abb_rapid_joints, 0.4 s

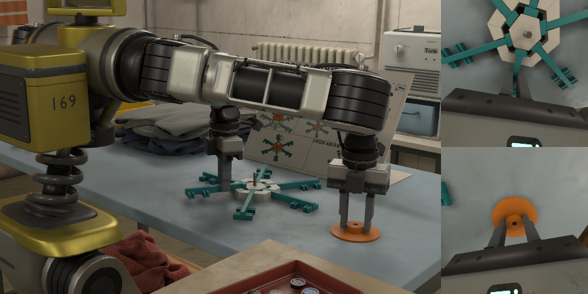R joints 76 76 -94 107 -99 73 12, 383 -375 820, 0 0 -100, 35 -94 0, 35. L joints 75 6 -93 97 -105 87 64, 346 -52 830, -1 0 -100, -46 -89 0, 9. Torso joints 384. Base. Camera -566 -936 1269, 69 68 -26, 70 -71 0
T_ROB_R: MoveAbsJ [75.7,75.8,-94.4,106.8,-99.0,73.5,11.7], vmax, fine, tool0;
T_ROB_R: g_MoveTo 34.7;
T_ROB_L: MoveAbsJ [75.0,6.3,-93.3,97.3,-105.1,87.2,64.2], vmax, fine, tool0;
T_ROB_L: g_MoveTo 8.7;
Set_torso [383.6];
Set_base [0.0,0.0,0.0];

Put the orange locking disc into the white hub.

T_ROB_R: MoveAbsJ [76.3,76.1,-93.9,107.3,-98.6,74.4,11.7], vmax, fine, tool0;
T_ROB_R: g_MoveTo 24.7;
T_ROB_L: MoveAbsJ [73.9,6.2,-94.4,96.4,-106.3,86.1,63.9], vmax, fine, tool0;
T_ROB_L: g_MoveTo 29.7;
